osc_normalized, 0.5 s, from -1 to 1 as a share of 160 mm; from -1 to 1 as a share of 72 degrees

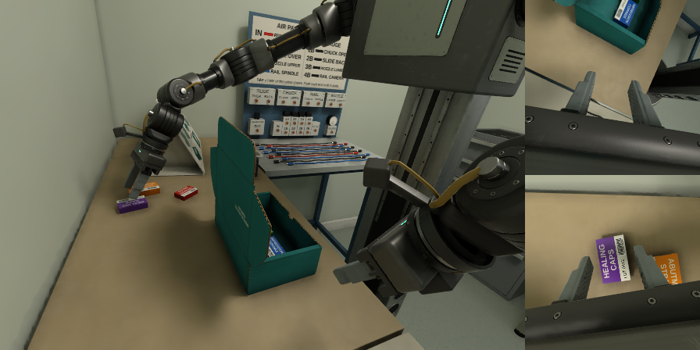R 728 -240 55, 49 11 -87, 21 -98 0, 56. L 440 268 156, -1 -57 -82, -97 -19 14, 45. Base. Camera 690 432 394, -43 -80 -41, -90 43 10

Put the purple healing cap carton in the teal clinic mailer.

[0.009, 0.016, -0.217, 0.000, 0.000, -0.021, -0.02, 0.000, 0.000, 0.000, 0.000, 0.000, 0.000, 0.18, 0.000, 0.000, 0.000]
